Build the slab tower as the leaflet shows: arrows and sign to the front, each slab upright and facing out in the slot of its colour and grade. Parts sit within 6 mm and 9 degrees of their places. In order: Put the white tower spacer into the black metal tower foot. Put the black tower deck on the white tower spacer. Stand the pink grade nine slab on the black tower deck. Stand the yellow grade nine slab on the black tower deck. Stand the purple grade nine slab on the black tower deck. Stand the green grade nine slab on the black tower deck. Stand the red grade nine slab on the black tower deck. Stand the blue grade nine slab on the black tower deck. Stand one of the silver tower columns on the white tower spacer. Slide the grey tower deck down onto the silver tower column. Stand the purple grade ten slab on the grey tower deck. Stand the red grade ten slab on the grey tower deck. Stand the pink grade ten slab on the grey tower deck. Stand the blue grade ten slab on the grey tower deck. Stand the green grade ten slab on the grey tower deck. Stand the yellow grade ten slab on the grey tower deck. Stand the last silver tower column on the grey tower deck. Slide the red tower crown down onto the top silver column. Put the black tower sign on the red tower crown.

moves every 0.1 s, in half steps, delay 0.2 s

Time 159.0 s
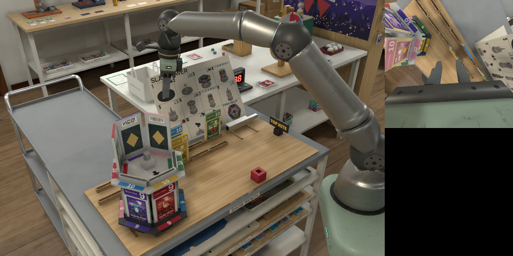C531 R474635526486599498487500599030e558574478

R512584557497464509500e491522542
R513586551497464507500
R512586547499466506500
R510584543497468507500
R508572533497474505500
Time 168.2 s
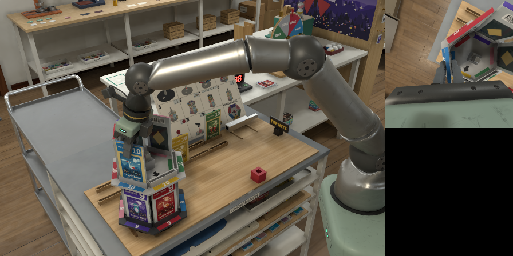C531 R453640451475596510538500592013e558573448

hold
hold
hold
hold
R504488497500500500517
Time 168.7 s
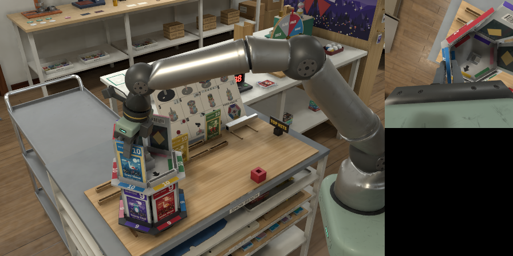C531 R454640451475596510538500592013e558573448

R508474497
R511454496
R513442496
R513448496
R512464500
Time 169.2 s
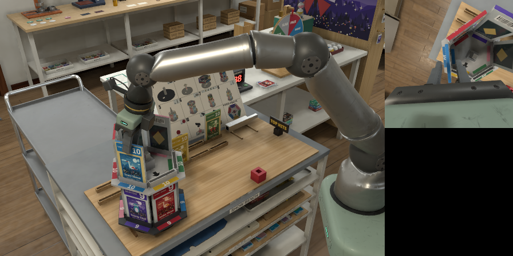C531 R455633451475596510538500592030e560571448

R511480514500506498500
R514488534500514498500
R522490555500522498500
R529490572500530498500
R533492584498534498500
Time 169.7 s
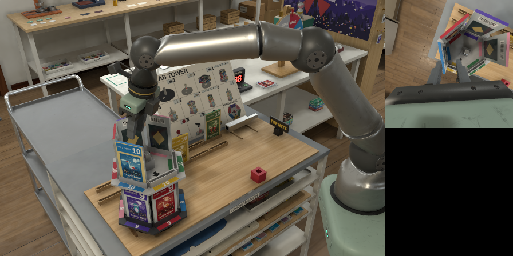C531 R459625455477597511545500589030e563569449

R534492589498536498500
R536494591497536496500
R536496589497536496500
R536500587497538496500
R536502587497538496500e500498514
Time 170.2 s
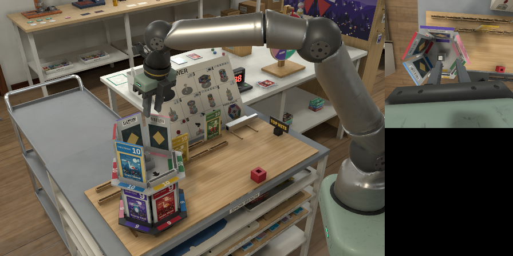C531 R469623479483597516571501570030e568565455

R535508585497536496500e498500514
R537516583495534497500
R539526582493536497500
R538536577493536497500
R539542570493536497500
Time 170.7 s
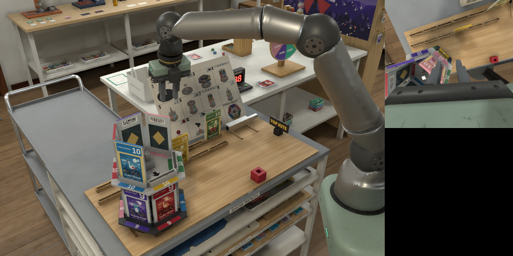C531 R479626503492598516591500541030e568565460

R540540566494536499500
R542536568494536499500
R538534566494536499500
R536534569496536499500
R535536569496536501500
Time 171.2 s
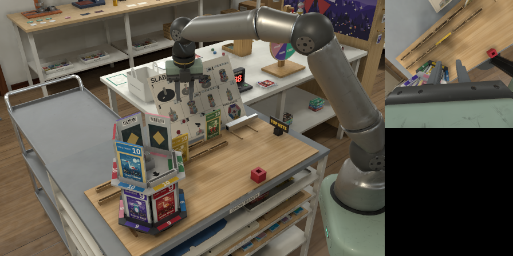C531 R490636522499599511600501507030e567566466

R535538569496536501500
R535542569496536501500
R533544569496536501500
R533546569496536501500
R529548570496536503500
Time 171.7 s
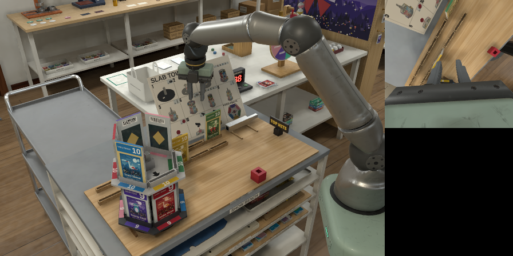C531 R500647541502600507596500472030e563570474

R529550570496536503500
R531552570496536503500
R529554570498536502500
R526554568498536502500
R526554565496534503500
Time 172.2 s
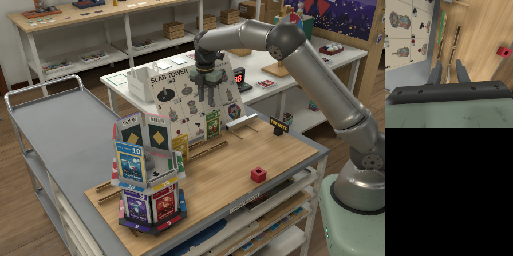C531 R508661561502600503581500441030e558577486

R522548555498528502500
R517538542498520502500
R510526525500512502500
R504518511500506502500
R500510502
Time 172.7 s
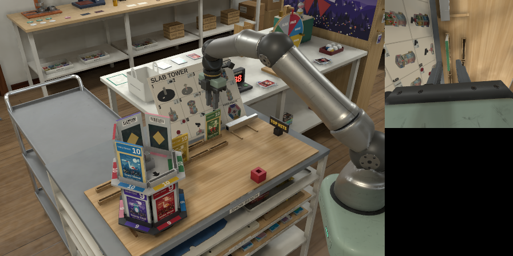C531 R514674575500600500562500422030e554587498

hold
hold
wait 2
R500506500
R500516498500500498500
R500530498
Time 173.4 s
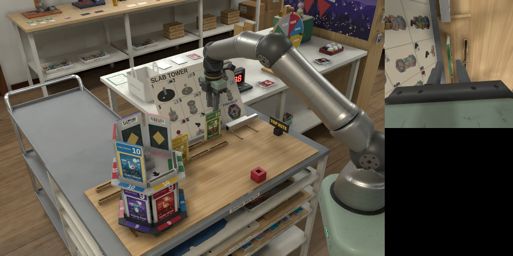C531 R514675576500600500561500421030e554588500

R500540498
R500544500
R500542500
R500532500
R502520500
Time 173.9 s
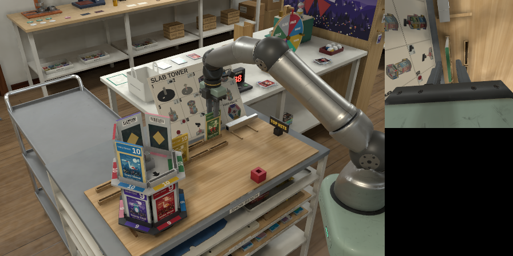C531 R514684576500600500561500421030e552591501

R500510500
R500504500
hold
R500500500500500500470
hold
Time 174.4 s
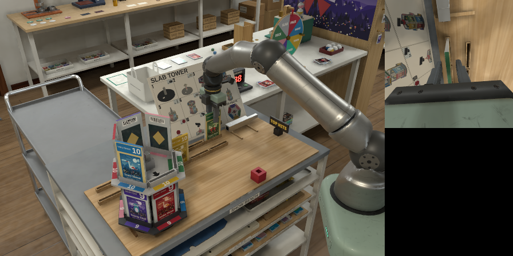C531 R515689576500600500561500421030e551593502

hold
hold
hold
hold
R500488500
R500472500
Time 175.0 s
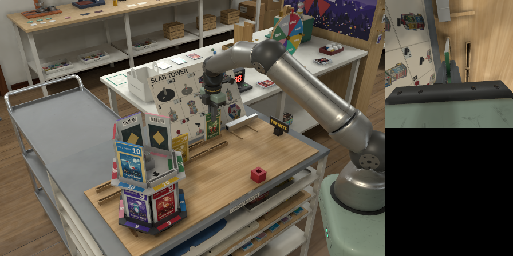C531 R514689576500600500561500421007e551593502

R500454500
R500440498
R499426484500496500500
R498418468500492500500
R497420448500488500500e520452450
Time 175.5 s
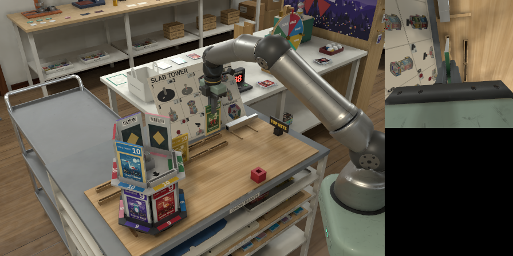C531 R514678575500600500561500421007e553590500

R495428428498484500500
R493438414500480498500
R492446410500478498500
R492456406500478498500
R493460402498478500500
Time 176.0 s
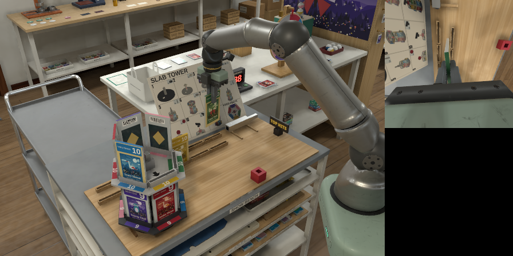C531 R513658557500600500572500431007e560576486

R491462400498478500500
R489464400500478500500
R489464400500482498500
R492462400500484498500
R496464399498484500500
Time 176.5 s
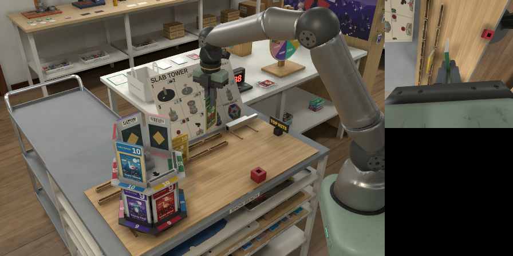C531 R510647530500600501585500448007e571564470

R498466399498482500500
R489468402500476500500
R471472404500472500500
R455476408498468498500
R446478412498466498500
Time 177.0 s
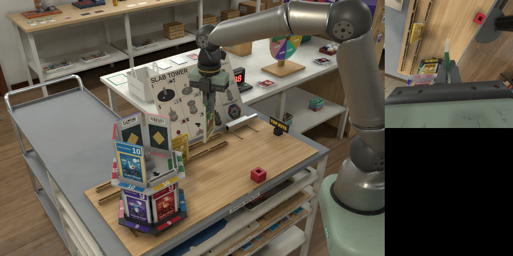C531 R508638502500600501594500465007e584557461

R436480416500464500500
R433482420500464500500
R435488430500468500500
R441492439498472500500
R455494453498478500500
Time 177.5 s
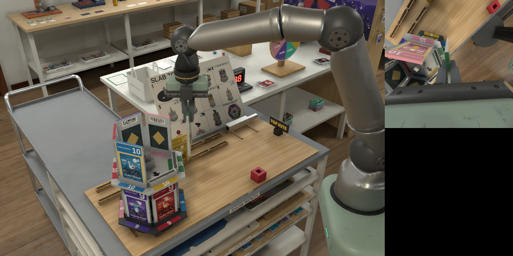C531 R491632479501600500600499497007e578560456

R470500469500484502500
R485506484
R495512495500498500500
hold
hold
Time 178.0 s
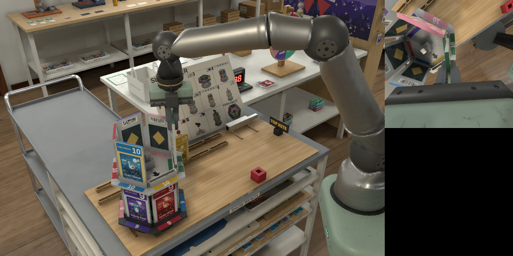C531 R482632469500600500599500513007e571564453

hold
hold
R499502506500500500508
R500506510
R500510512500498502500
R500512510
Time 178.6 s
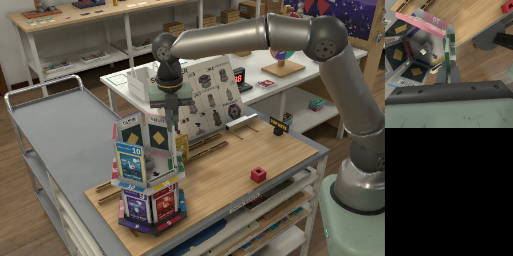C531 R482633470501600500599499513007e570564453

R501510506
R500508502
R500508500
R500510500
R500516500
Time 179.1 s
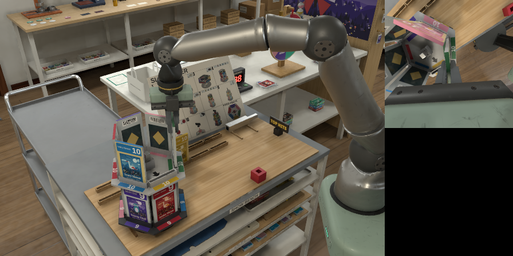C531 R482636472500600500599500514007e570564453

R500520498
R498518498
R498512500
hold
hold
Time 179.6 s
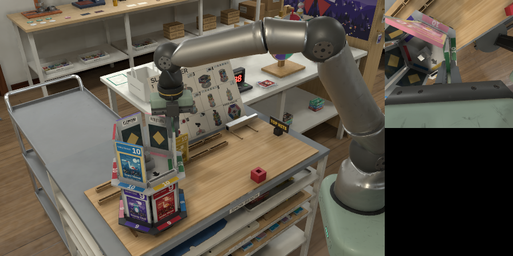C531 R482640472500600500599500514007e569565453

hold
hold
R500500500500500500510
R500500500500500500506
hold
hold
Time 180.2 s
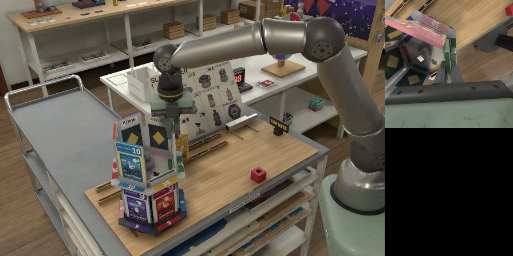C531 R482641472500600500599500514017e569565453

hold
hold
hold
hold
hold
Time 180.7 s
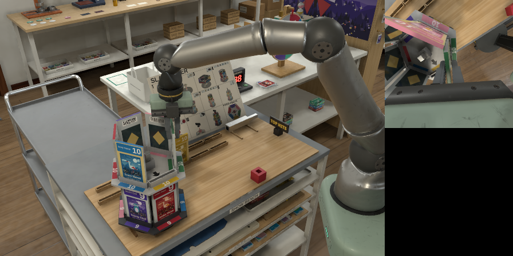C531 R482641472500600500599500514013e569565453

R500498500500500500517
R500488500
R500476500
R502456500
R500444500
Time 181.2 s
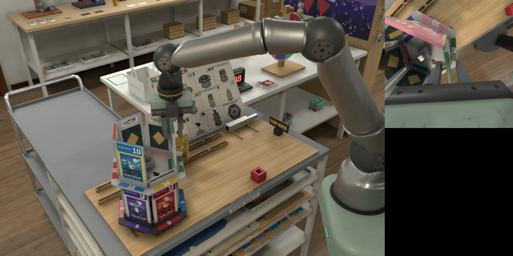C531 R482640472500600500599500514030e569565453

R500448500
R499462504500502500500
R499474518500506500500
R500480535500512500500
R500484555500520500500
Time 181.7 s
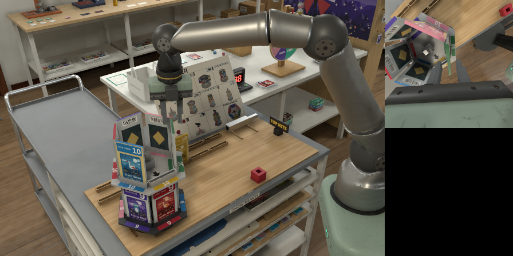C531 R482627472500600500599500513030e571564454

R500484571500528500500
R500494583500532500500
R501506587500534500500
R498524582500536500500
R499544575500536500500
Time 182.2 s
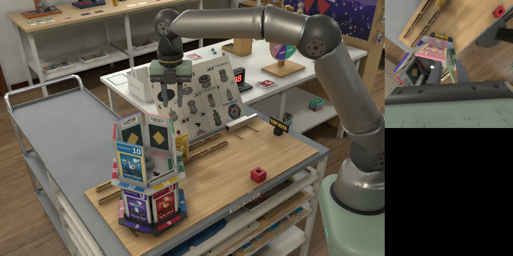C531 R482623488500600500600500492030e568565459

R500564569500534500500
R502574567500534500500e470522513
R502574569500534500500
R504572570500536500500
R504574566502536500500
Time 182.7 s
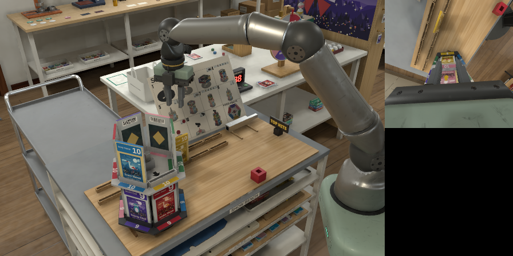C531 R482637509500600500591500459030e560570465

R500580557502534500500
R496588547500534502500
R495590543500532502500
R496580533500526500500
R496568521500518500500
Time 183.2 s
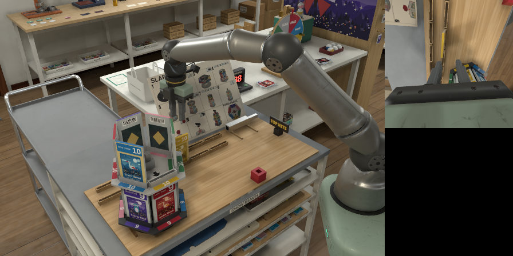C531 R482659526500600500573500431030e551579471

R498548513500510502500
R501530506
R500514502502502500500
hold
R500500498500500500500
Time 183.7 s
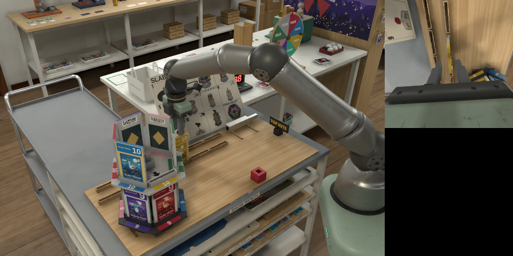C531 R482675532500600500561500421030e545586474

hold
R500500500
hold
R500504500
R500510498
R500522498
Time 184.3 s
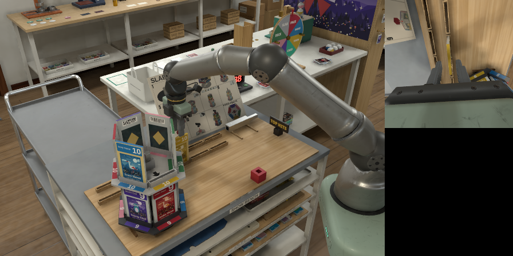C531 R482676532500600500561500421030e545587474

R500536500
R500544500
R500544500
R500536500
R500526500
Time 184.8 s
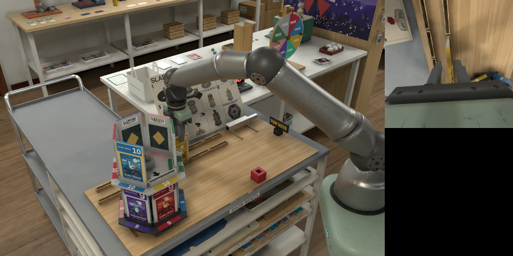C531 R482683531500600500561500421030e543589475

R500514500
R500504500
hold
R500500500500500500470
hold
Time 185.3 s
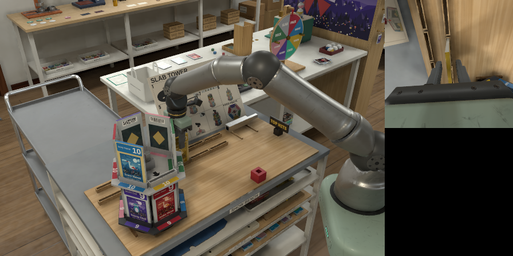C531 R482689531500600500561500421030e542592475

hold
hold
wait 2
R500488500
R500474500
R500456498
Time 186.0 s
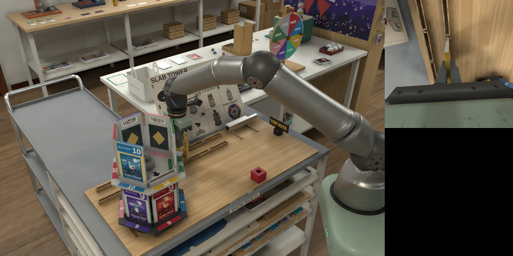C531 R482689531500600500561500421007e542592475

R503442495
R511430482
R520422466
R527420448
R534426437
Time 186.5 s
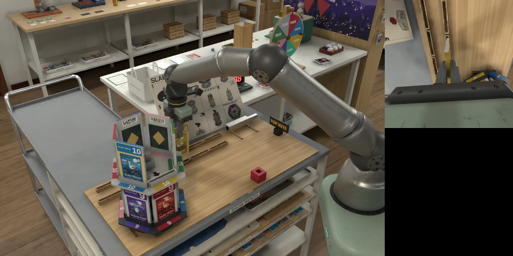C531 R483676530500600500561500421007e546585473

R538432430
R540434428
R542436428
R542436428
R540436426
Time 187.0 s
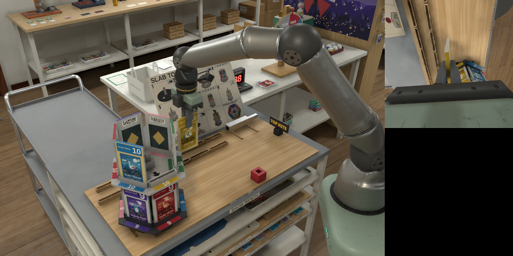C531 R492656512500600500561501421007e562569461

R535438423
R528442418
R519446413
R510452407498498498500
R497456405
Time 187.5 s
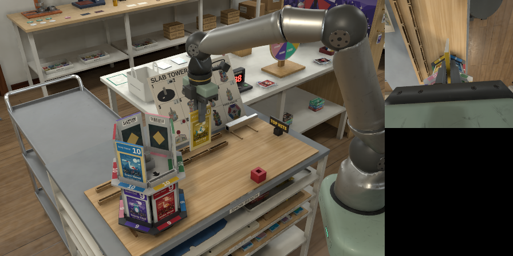C531 R502639491500600501561501421007e582558454

R480466408
R462476413500500500500
R439488421
R425498432
R417508442
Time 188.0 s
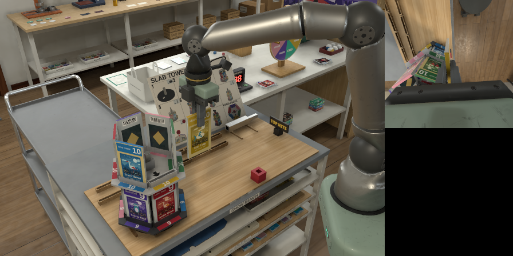C531 R499628466500600500561500421007e587557449

R419514453
R435516467
R454516480
R476514490
R491516497e490508490
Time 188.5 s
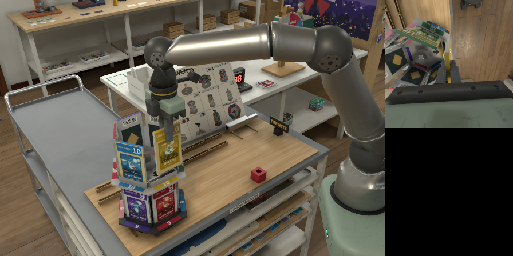C531 R478630451501600500561500421007e568567441

hold
hold
hold
R499502506500500500508
R498506513
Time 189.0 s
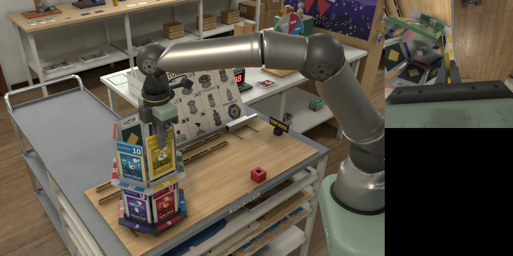C531 R475633450500600500561500421007e565569439

R497512515
R498514513
R499512508
R501508504
R500506500
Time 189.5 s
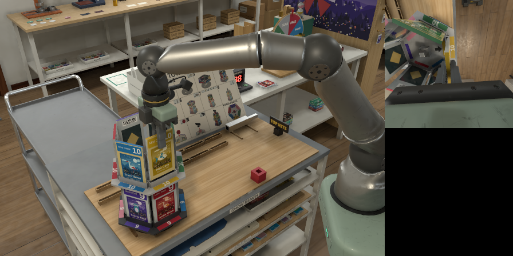C531 R475635453500600500561500421007e564570440

R500508498
R500516500
R500522502
R498518500
R498510500
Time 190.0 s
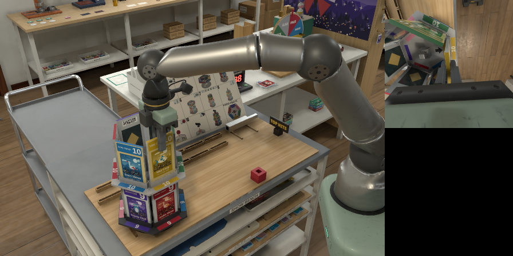C531 R475638453500600500561500421007e564570440

hold
hold
hold
R500500500500500500510
R500500500500500500506
hold
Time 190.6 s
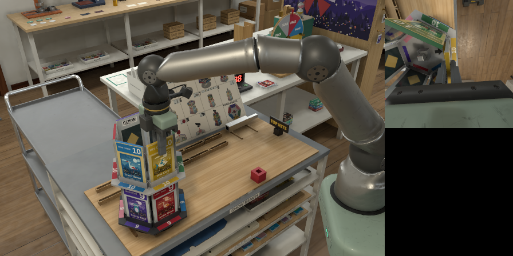C531 R474641454500600500561500421007e563571440

hold
hold
hold
hold
hold
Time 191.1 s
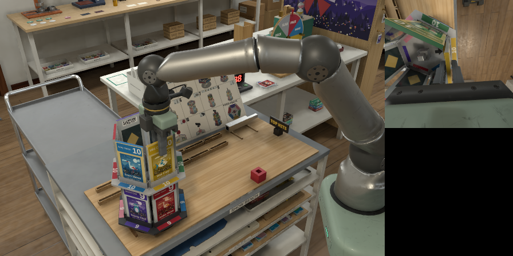C531 R474641454500600500561500421013e563571440

R500490500500500500517
R500476500
R500456500
R500442500
R500448502
